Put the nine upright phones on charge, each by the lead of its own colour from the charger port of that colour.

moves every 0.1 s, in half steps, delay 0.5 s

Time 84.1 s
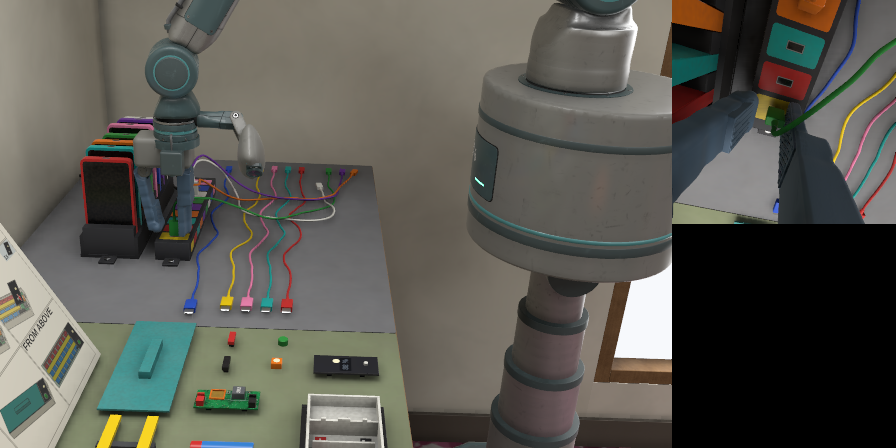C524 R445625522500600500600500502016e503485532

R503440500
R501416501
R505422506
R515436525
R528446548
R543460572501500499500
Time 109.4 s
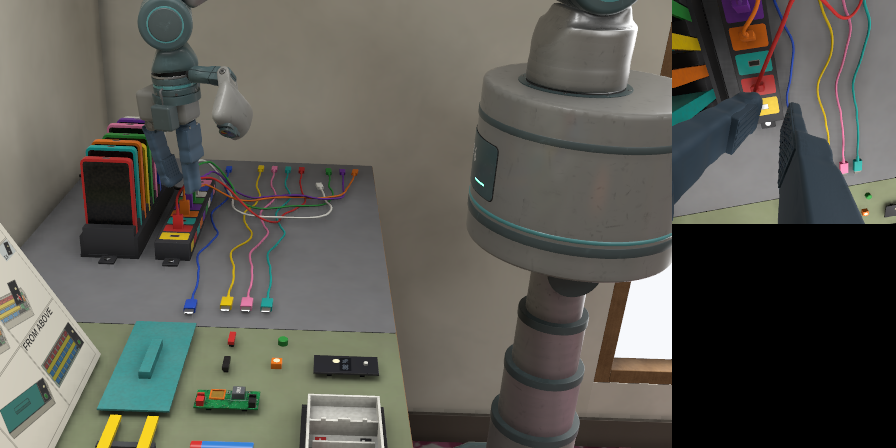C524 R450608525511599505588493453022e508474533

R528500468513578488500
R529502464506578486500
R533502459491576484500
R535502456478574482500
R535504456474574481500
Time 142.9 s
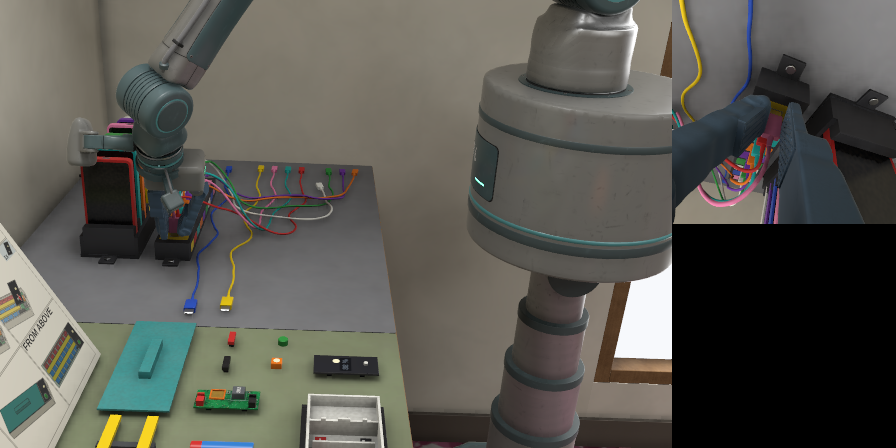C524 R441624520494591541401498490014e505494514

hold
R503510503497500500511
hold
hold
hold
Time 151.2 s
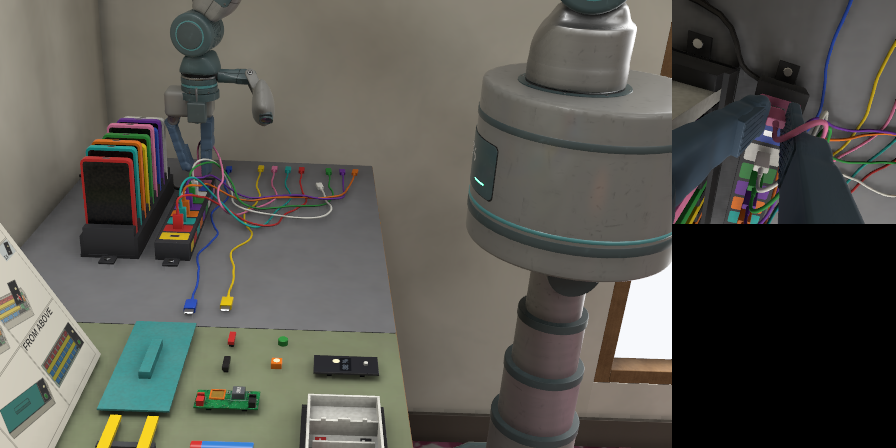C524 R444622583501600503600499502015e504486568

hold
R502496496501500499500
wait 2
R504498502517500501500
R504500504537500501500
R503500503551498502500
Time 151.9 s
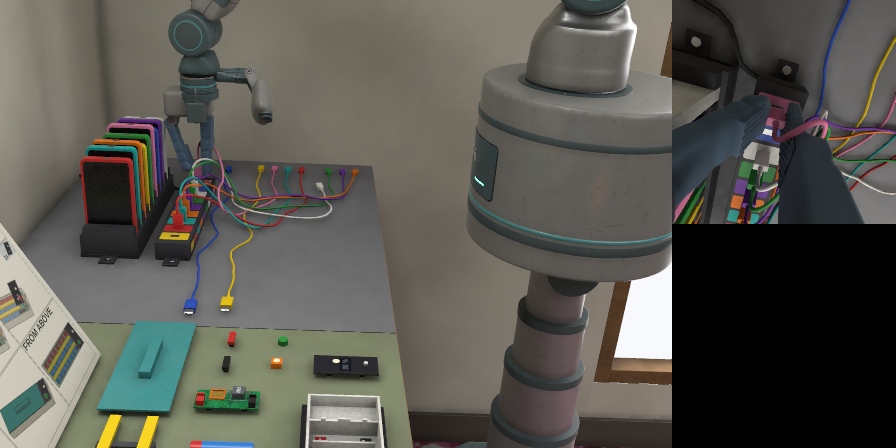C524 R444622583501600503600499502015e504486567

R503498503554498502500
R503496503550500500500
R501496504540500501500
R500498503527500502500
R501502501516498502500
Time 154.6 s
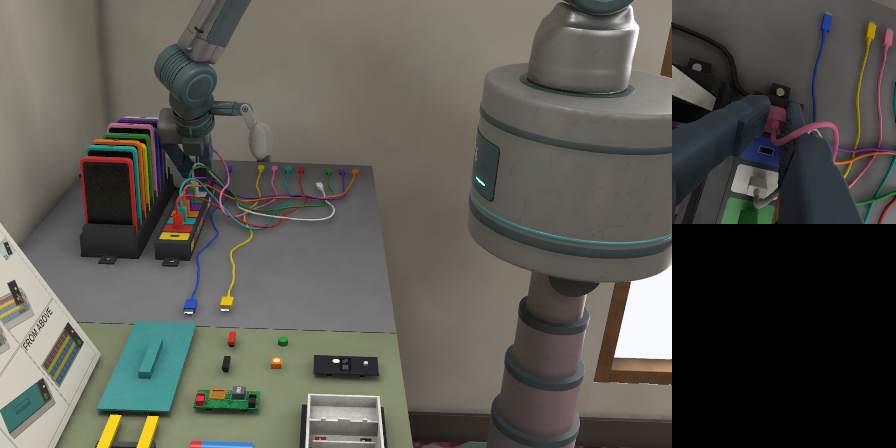C524 R444624584500585553600499502022e500493549

R506496495439500502500
R503492494442500502500
R499488496453500503500
R499492496469500502500
hold
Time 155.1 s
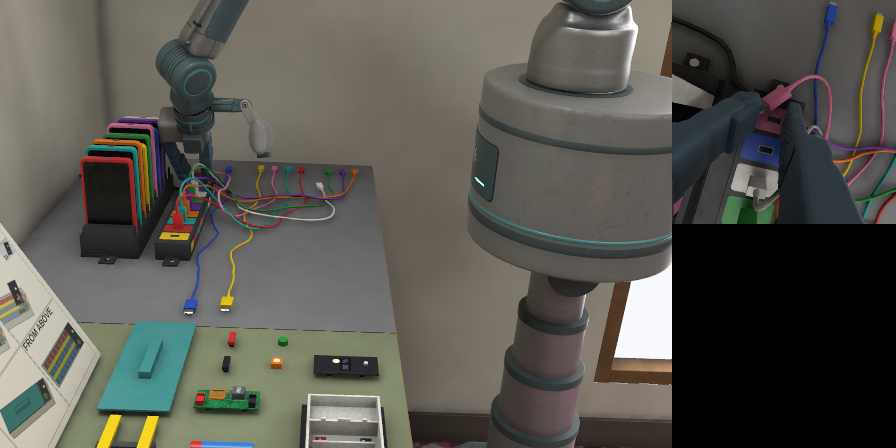C524 R444625584501590543600498502023e501490553

R502496496
hold
hold
hold
hold
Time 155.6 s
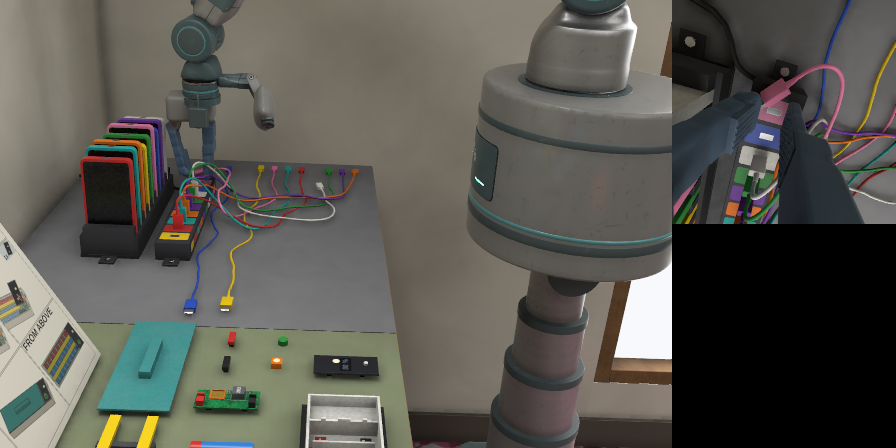C524 R444624583500600502600500503023e504487568

R503498500
hold
hold
R503496500
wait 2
R502498493
R503498489
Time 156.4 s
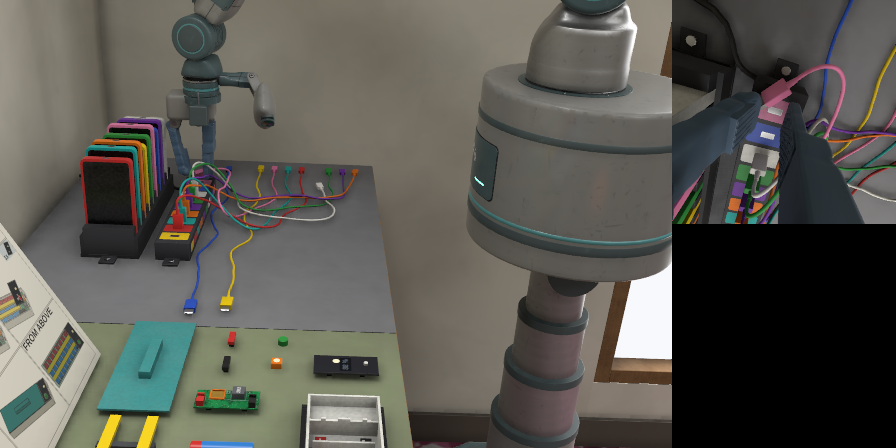C524 R444624583500600500600500502023e504487568

R503498486
R502496487
R500496486
R502496487
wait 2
R501498499
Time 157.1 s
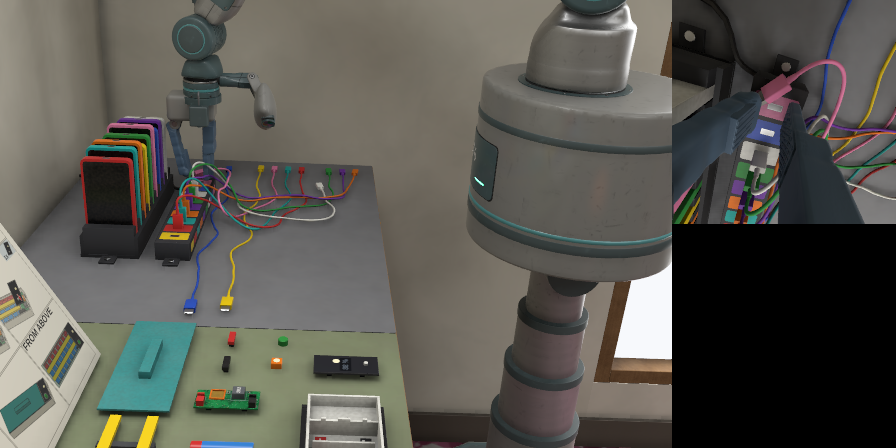C524 R444624581500600500600500502023e504486567

hold
hold
hold
R503496497499500501477
hold
hold
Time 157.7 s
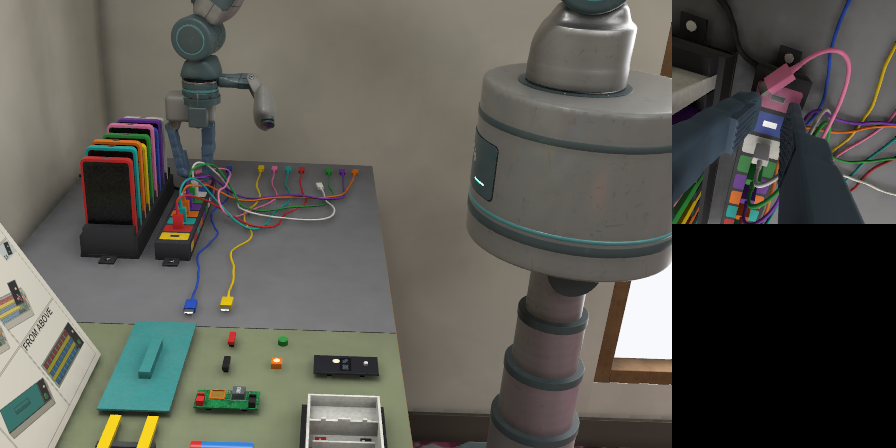C524 R444624579500600500600500503023e504486567

R501498499
hold
hold
hold
hold
hold
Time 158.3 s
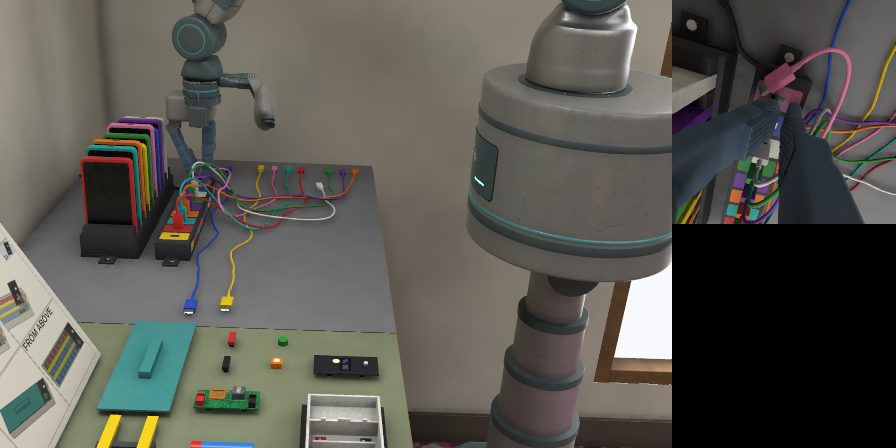C524 R444624579500600500600500503000e504486567

hold
hold
hold
R501484499
R501472501
R503468503
R503474503
R503484500
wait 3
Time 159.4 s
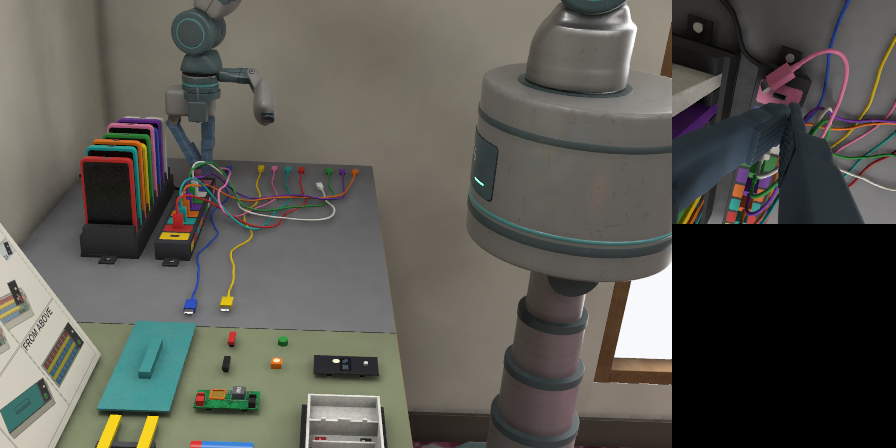C524 R444621580500600500600500503000e505484567

R502474511500500500527
R505452523500506500500
R505454523500530500500
R508478514500556500500
R507492513501574499500
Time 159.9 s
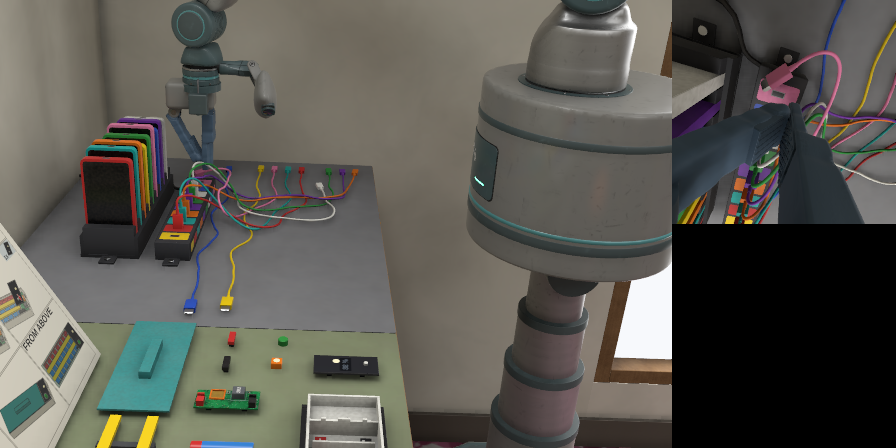C524 R444618580500600500600500502000e506482567

R507492513500580500500
R509492513500582500500
R511494515500582500500
R511496515500582500500
R509496513501582501500
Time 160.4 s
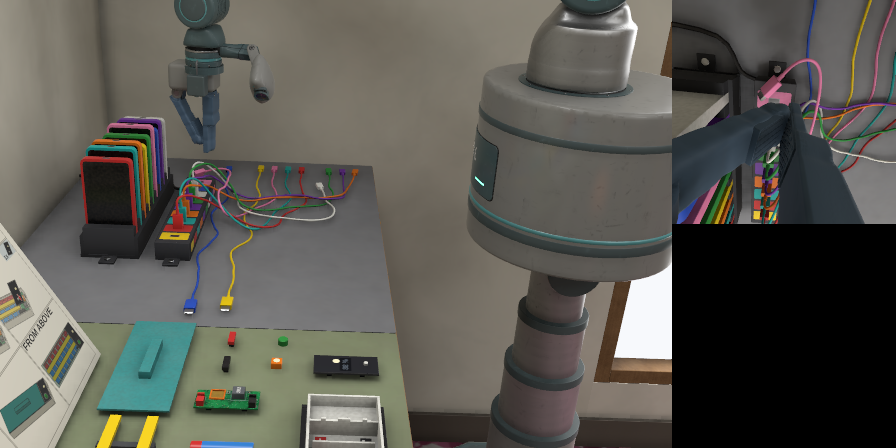C524 R445611585500600500597500476004e509477569

R508494512501582501500
R507494510500582500500
R505496509500582500500
R505498509500582500500
R505498506501582501500
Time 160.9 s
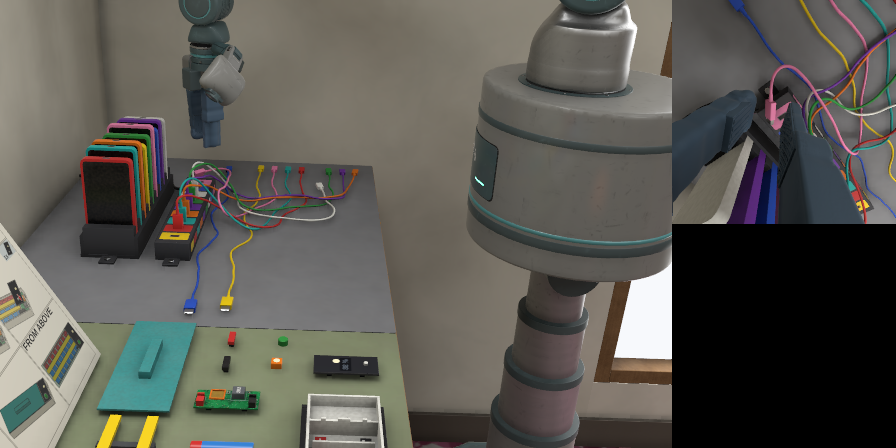C524 R447610589500600500556500417027e510476571

R503498506501582501500
R503498503501582501500
R501498504500584500500
R501500501500584500500
R499500501499582501500
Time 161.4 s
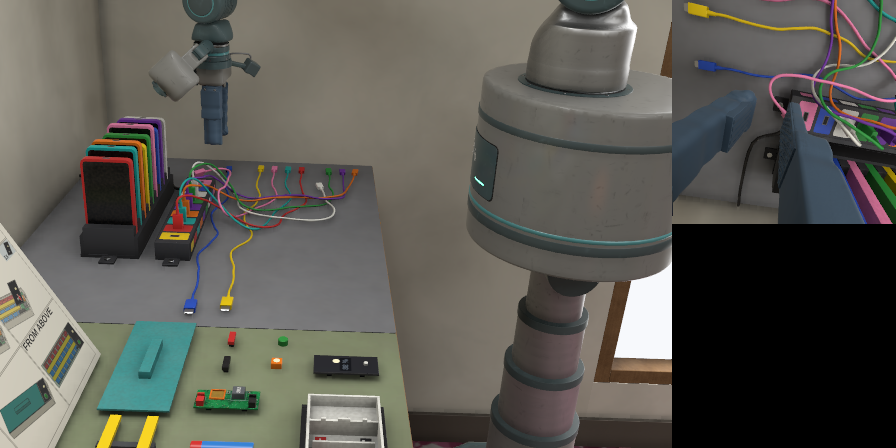C524 R448610592500600500478500402027e510476573

R497502500499580501500
R496502498491578503500
R493506493473570503500
R489506488452560507500
R486506488442556511500
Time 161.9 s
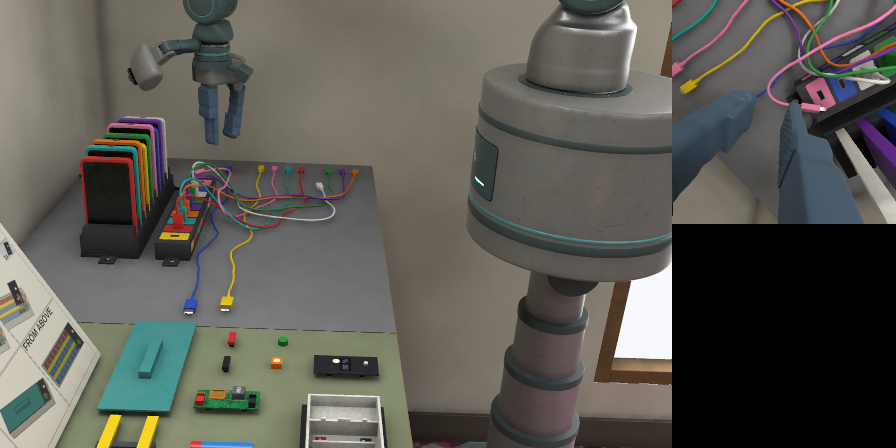C524 R448611593501600500422500437027e510477574

R482506487439556514500
R479506484440556515500
R476506484440554515500
R476504486444550514500
R480504491450546514500
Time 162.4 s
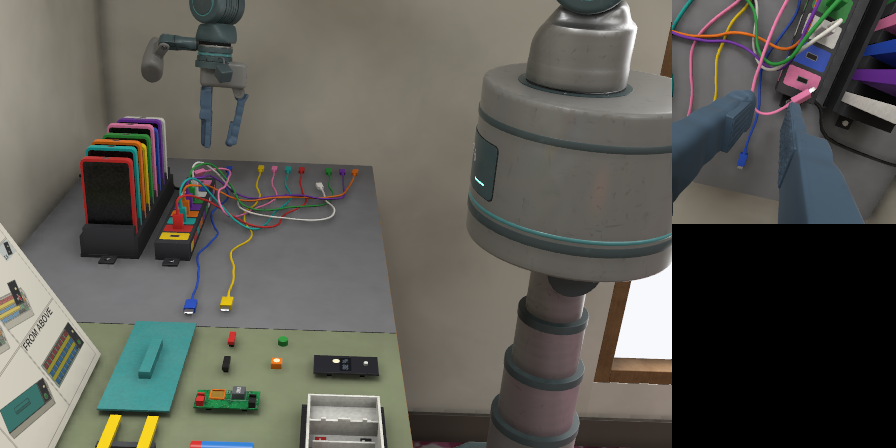C524 R445612592494597477400493496027e511480580

R485502492461536511500
R492500494471526508500
R496498496486514505500
R500498497
hold
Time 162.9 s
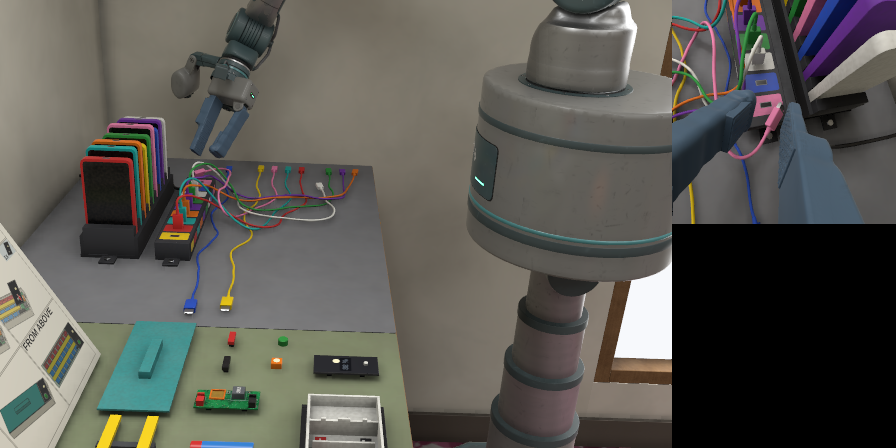C524 R439614589465574442412494546027e513491595

hold
R501514499
R499528499
R499530499
R501520499500500500500
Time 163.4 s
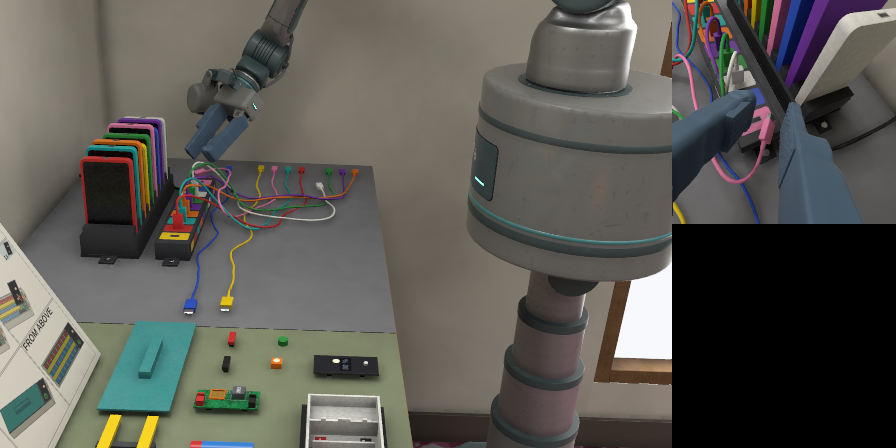C524 R437615588452562437420500561027e514497600

R506518497
R506516497
R503508497
hold
hold
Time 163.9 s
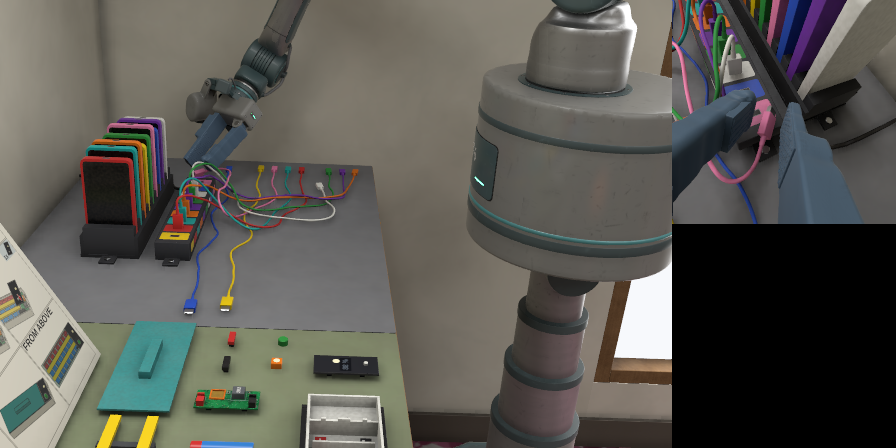C524 R437620588452562437420500560027e513501600

R503498497500500500473
hold
hold
R501496499
hold
R503496497
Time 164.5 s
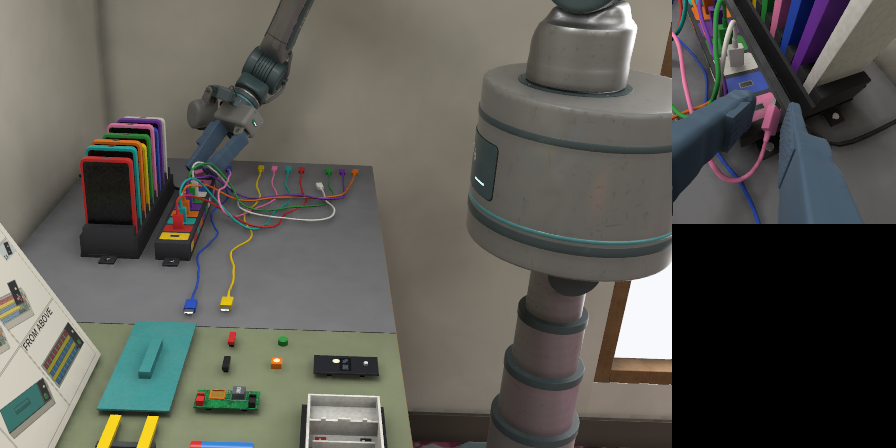C524 R437623588452562437420500560027e513504601

hold
hold
hold
R508470500
R515444505
R525428507
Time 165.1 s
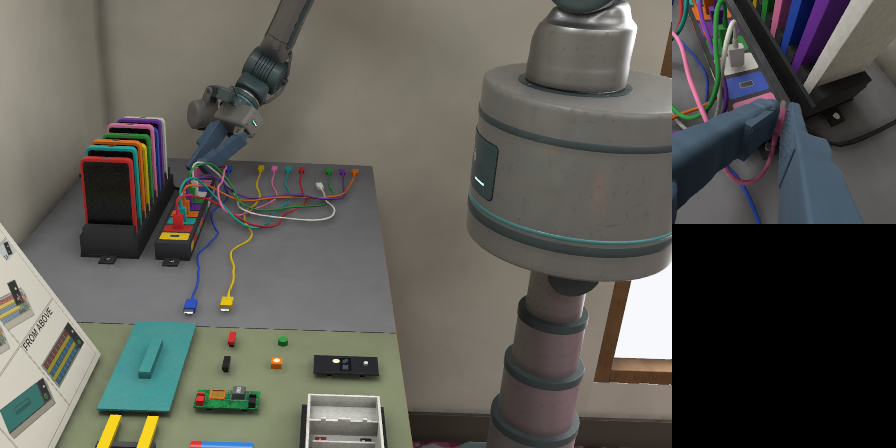C524 R437623588453562437420500560006e513504601

R537434501500494500500
R564446489503484500500
R590458476506476500500
R607466468506470500500
R613470466506468500500
R613474460506466500500
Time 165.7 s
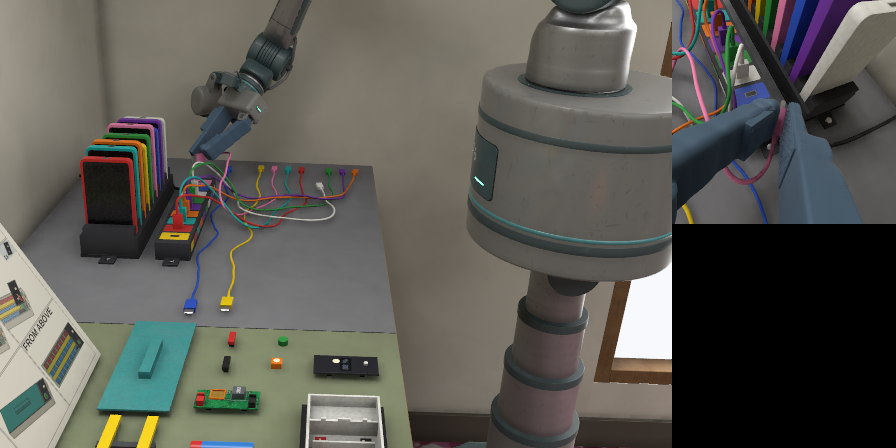C524 R441613589452562438420500561006e517492601

R609476450506466500500
R594482431506468503500
R577490412505472506500
R552498394504476507500
R532504385504480507500
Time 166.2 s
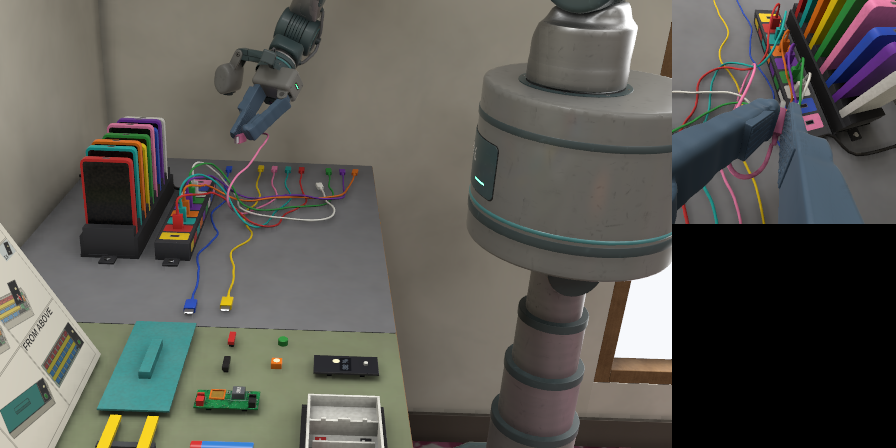C524 R462604584464564432410496544006e523480601

R522508383504482507500
R519508383503484509500
R518508385503484509500
R518508385503484509500
R518514387503484509500
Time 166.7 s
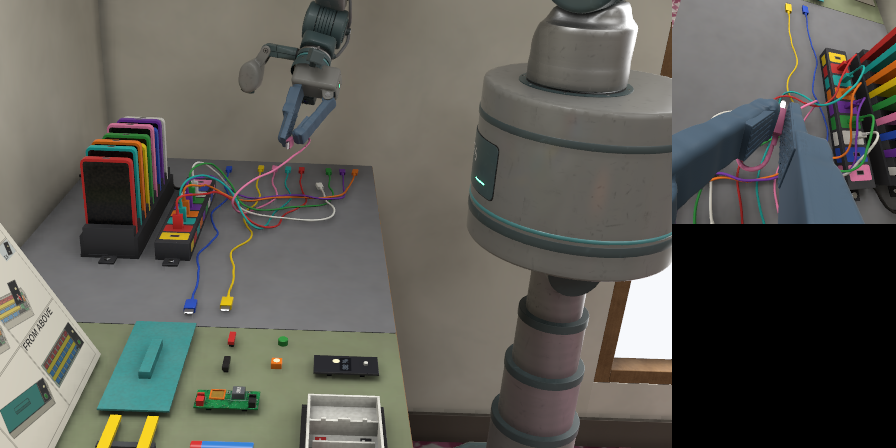C524 R484601563479567429402490519006e523468591

R516520389501484510500
R512528399500490511500
R509536407498496513500
R506542415500500514500
R503548418500500514500
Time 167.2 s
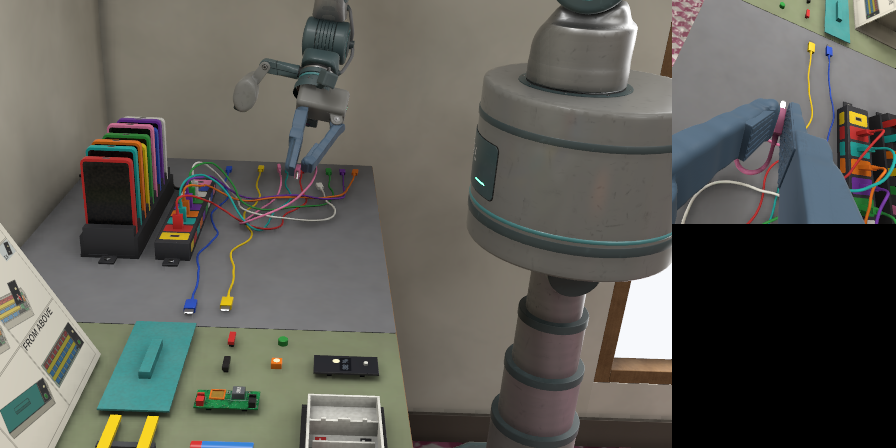C524 R488604537484568428402483505006e517467577

R503550421500500514500
R503548424500500514500
R502542438500502511500
R500534453500502508500
R501528472
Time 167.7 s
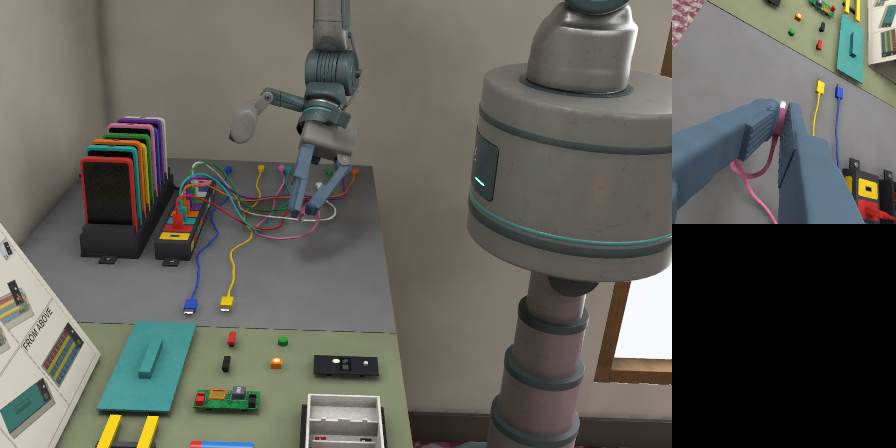C524 R491614509482567428404472498006e506477554

R502524482
R503524489
R500522492
R502514496
hold
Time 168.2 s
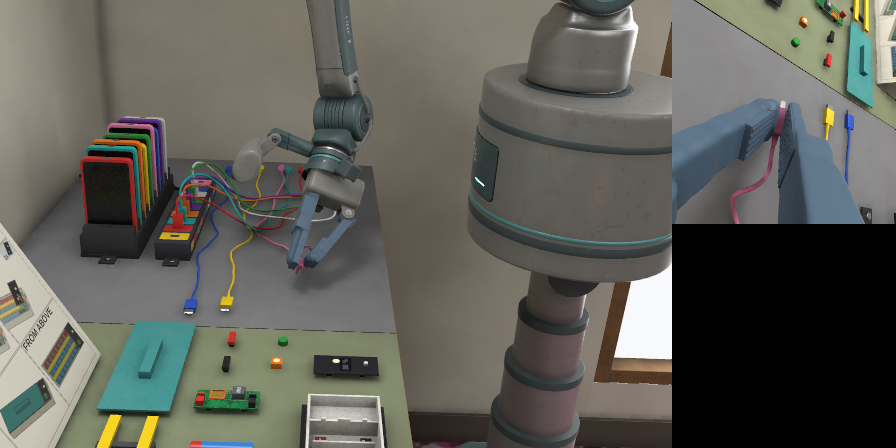C524 R492624494476565428407464498006e501488541

hold
R503498500
hold
hold
R501498501
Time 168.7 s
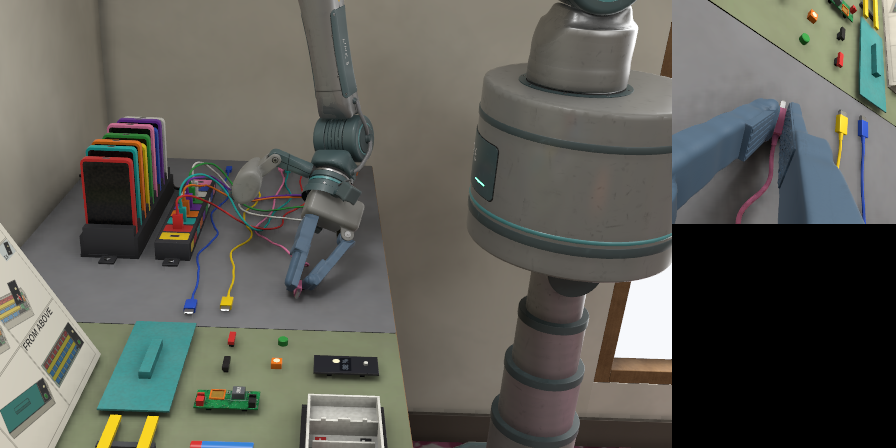C524 R492631490476565428407463498006e500495537

hold
hold
R501498501
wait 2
R504494502499500501515
R506488500
R508486500
R510484499
R510484499499498499500
R507484499495498494500
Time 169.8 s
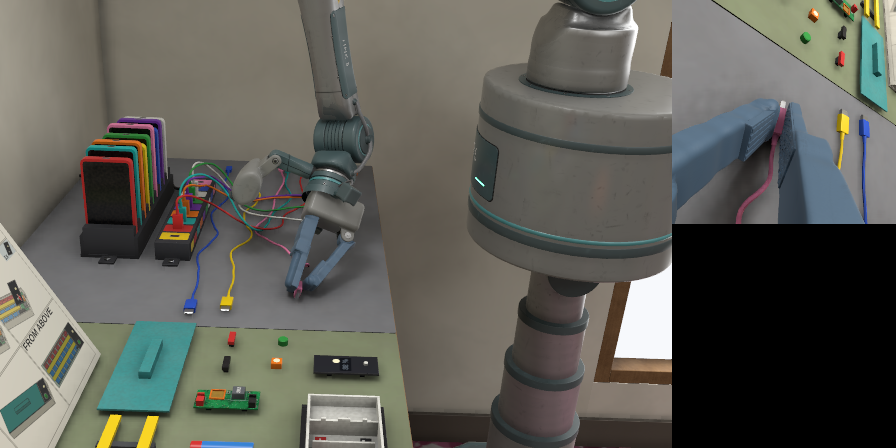C524 R492631491476564428407463498006e499495537

R503484500485496487500
R499482499474494478500
R496480498467492471500
R496480498464492468500
R497482500468492472500
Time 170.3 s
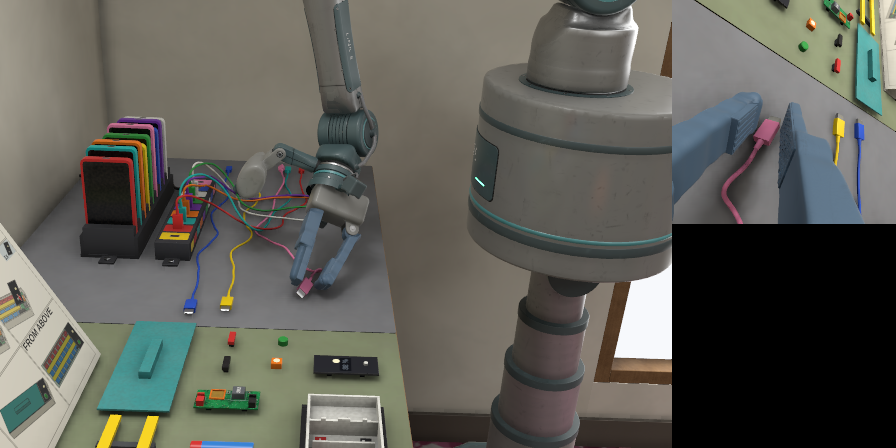C524 R494627490477564426407464498022e500492538

R499486501475494479500
R503490500488498490500
hold
R501496499500500500500
hold
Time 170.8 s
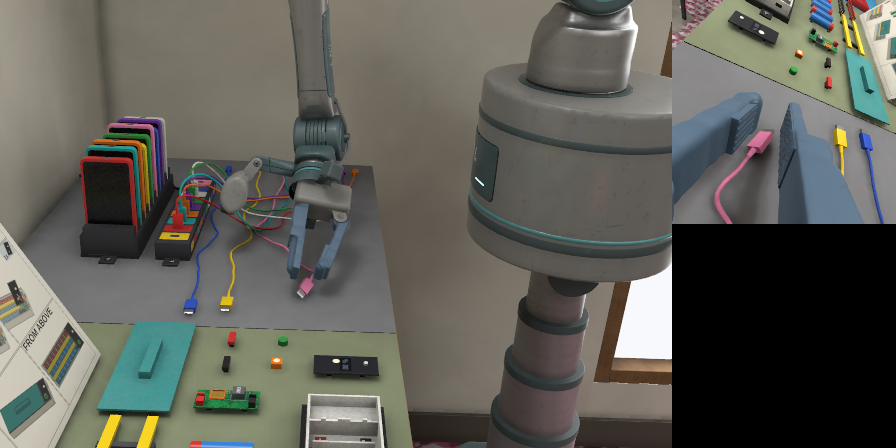C524 R492623490496546411401487498022e498499548

hold
R503502506499524499500
R502504514499546499500
R504506519499558496500
R501508518500554497500
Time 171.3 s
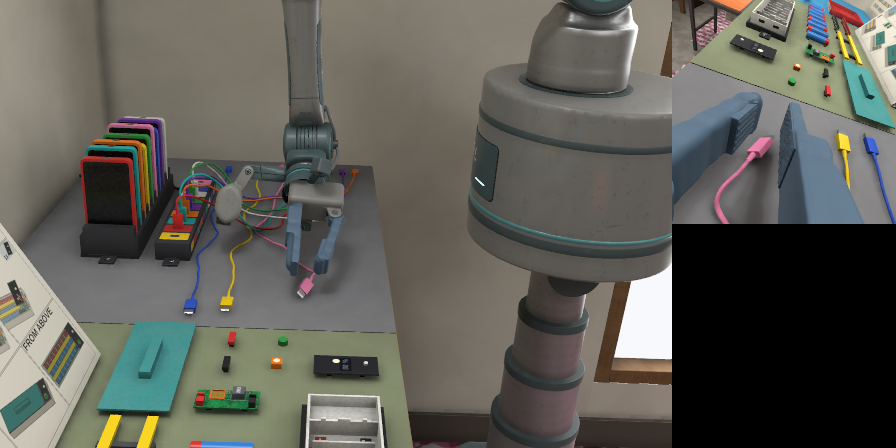C524 R492622490499541409400492498022e498501550

R501516513500536497500
R504524507500516500500
R503524503
R503520500
R500516500
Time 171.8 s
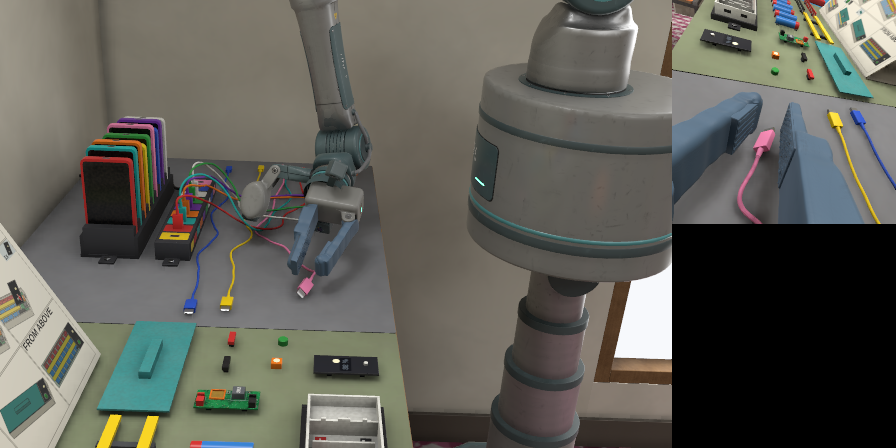C524 R492623493472540413404495528022e497503551

R503514500
R503508500
hold
hold
R500500500501500499478
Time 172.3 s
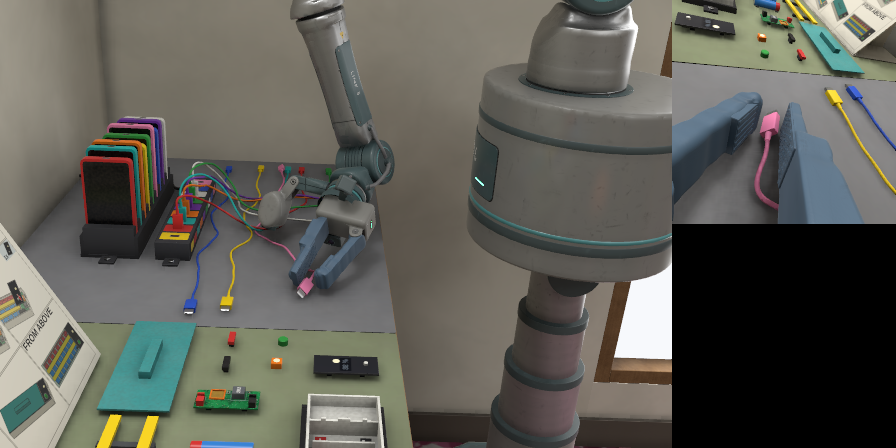C524 R492629494462540417408495539022e496510549

hold
hold
hold
hold
hold
hold
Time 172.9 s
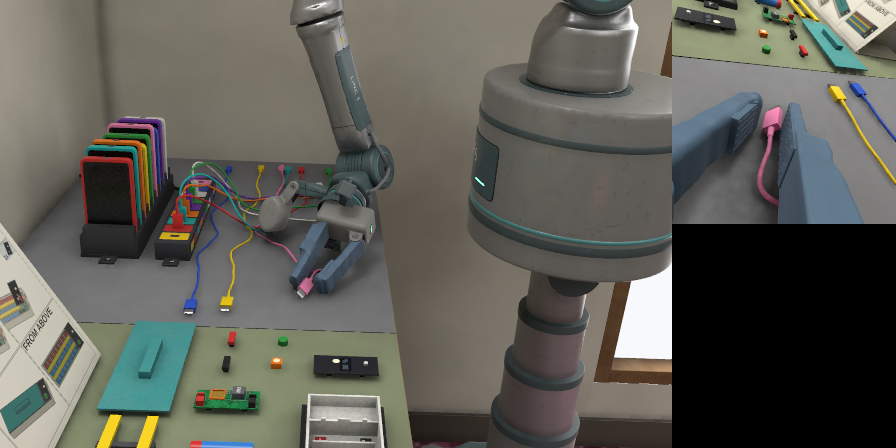C524 R492630494463540417408495539022e496512549

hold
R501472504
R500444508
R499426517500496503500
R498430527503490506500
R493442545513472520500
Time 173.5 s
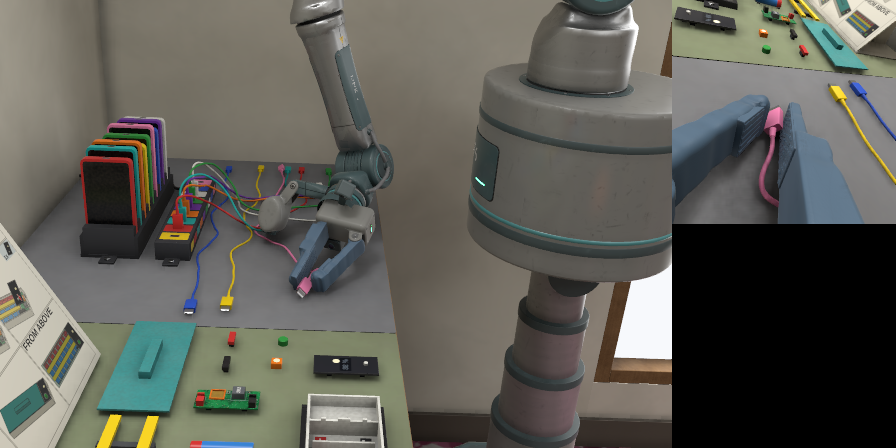C524 R492630494463541417408495539015e496512549

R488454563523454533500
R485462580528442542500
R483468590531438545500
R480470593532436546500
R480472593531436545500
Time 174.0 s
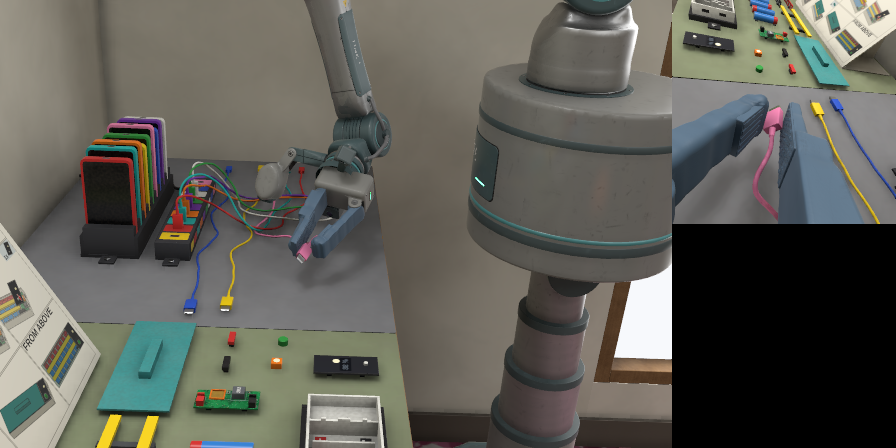C524 R491616500467542416406488531017e500495557

R480472593533436544500
R478474594534436545500
R474476593532436546500
R471482592531438545500
R466486598533438544500
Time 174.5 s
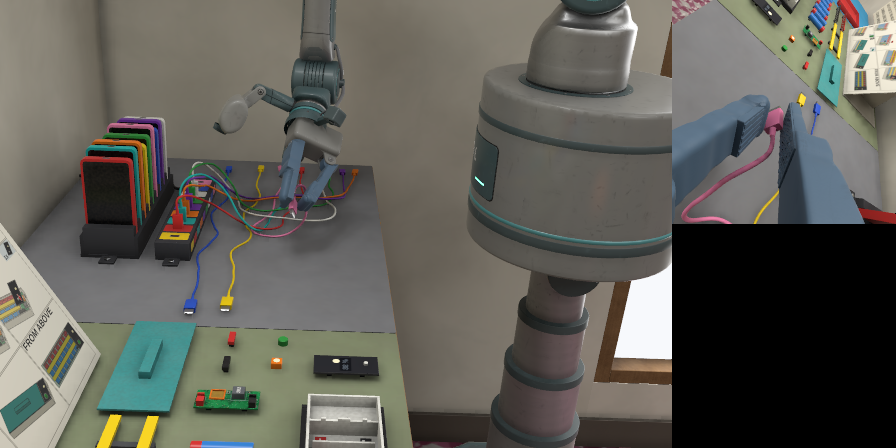C524 R486607522493557418417451473015e509478571

R463490603533436544500
R457496606534436545500
R453500607532438546500
R450504607532438546500
R448506603533438544500
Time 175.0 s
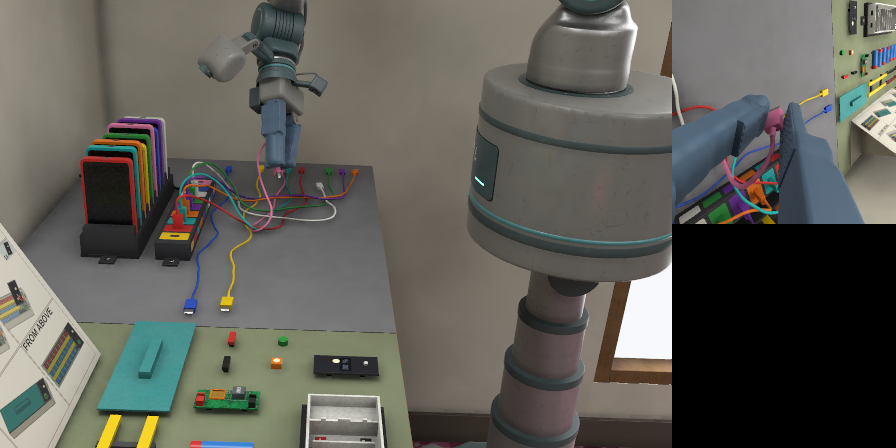C524 R480603544506576435464441428015e515469574

R448510587531442542500
R445514568527448538500
R441524539520462528500
R436534516514476517500
R439542497511484512500
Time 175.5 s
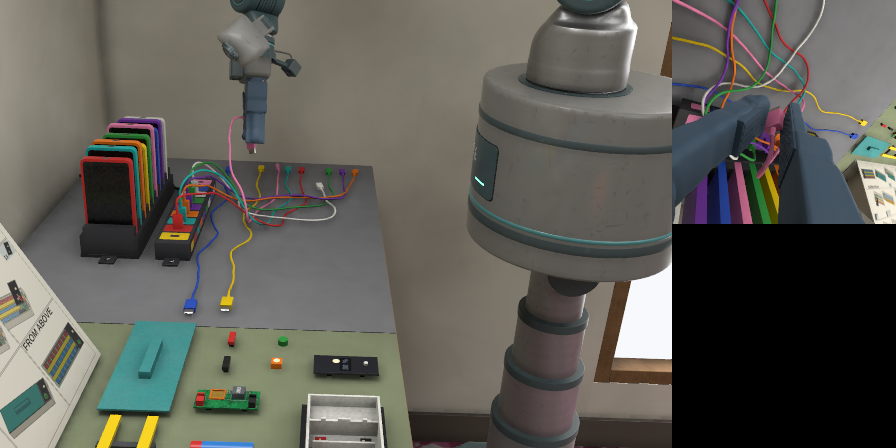C524 R468603572501592461531463412015e518465577

R447544487507488510500
R462542483504494507500
R476540486
R492524491
R499508496
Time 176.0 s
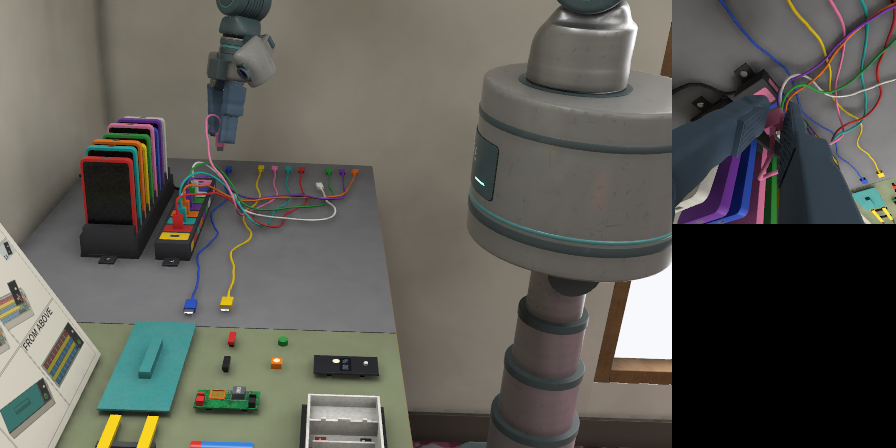C524 R450610584488597477567491427015e514473578

hold
hold
hold
hold
R503496497
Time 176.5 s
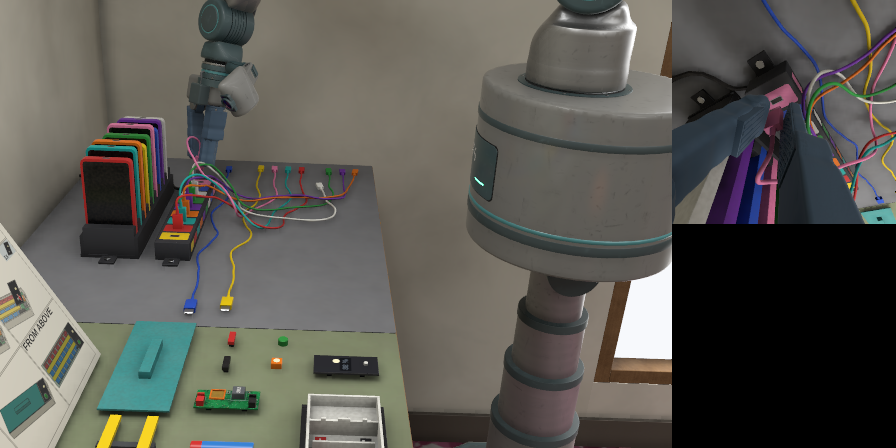C524 R444618582485596478569494428015e509481577

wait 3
R500508497500496500500
R500518497500494500500
R502518496
R503512497499498501500
R503510497
R503510500
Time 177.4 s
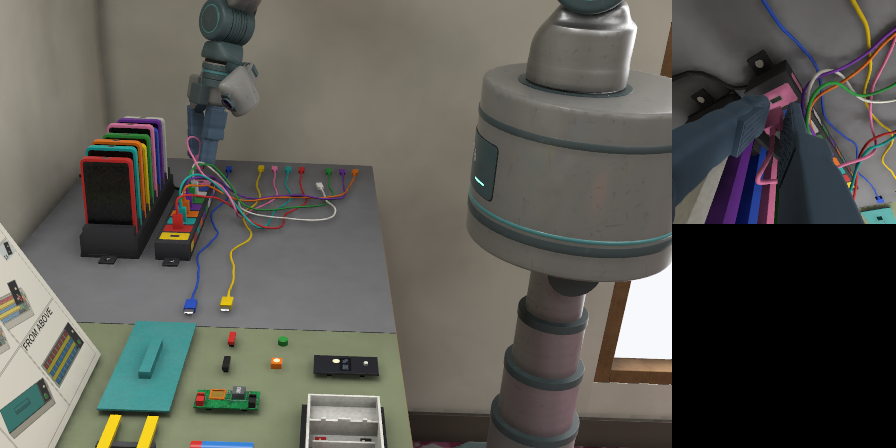C524 R444618582485596478569494428015e509480577

R501506499
hold
hold
hold
R502492496501502499500
